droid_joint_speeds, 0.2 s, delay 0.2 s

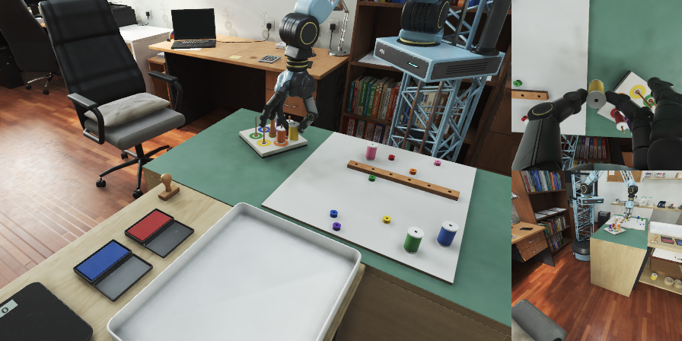R joints -33 41 -10 100 10 41 64, 679 297 931, 0 0 -100, 69 -72 0, 26, tips 0 -27 175, 30 95 176, 0 23 177, -30 98 176. Torso joints 538. Base. Camera 1014 1182 1390, -19 -81 -56, -97 24 -2

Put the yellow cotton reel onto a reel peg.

[0.36, -0.07, -0.02, -0.03, -0.02, 0.10, -0.36, 0.92, 0.000, 0.000, 0.000, 0.000, 0.000, 0.000, 0.000, 0.000, 0.000, 0.000, 0.000, 0.000, 0.000, 0.000, 0.000, 0.00]
